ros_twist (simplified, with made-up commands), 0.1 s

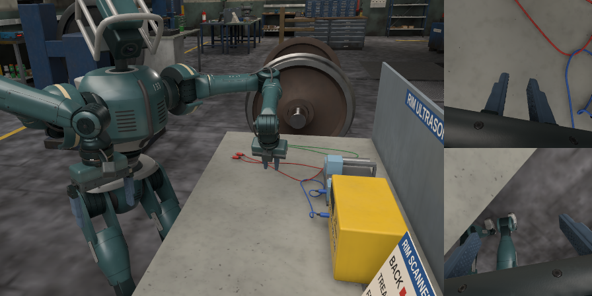R 388 -284 203, 0 0 -100, 0 -100 0, 110. L 368 337 91, -22 42 -88, 89 46 -1, 27. Base. Camera 1073 -591 633, -66 65 -38, 71 71 -2

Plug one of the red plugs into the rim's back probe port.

right_twist: {linear: {x: 0.000, y: 0.000, z: 0.000}, angular: {x: 0.00, y: 0.00, z: 0.00}}
right_gripper: {position: 0.110}
left_twist: {linear: {x: -0.108, y: 0.043, z: -0.005}, angular: {x: -0.02, y: -0.04, z: 0.79}}
left_gripper: {position: 0.027}
cmd_vel: {linear: {x: 0.000, y: 0.000}, angular: {z: 0.00}}
